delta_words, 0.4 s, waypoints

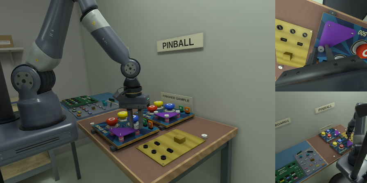R -28 260 607, 0 100 0, -94 0 34, 27. Base. Camera 312, -2 21 98, 100 9 0

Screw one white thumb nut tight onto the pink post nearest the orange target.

R right 1 ccw 52 B500500500
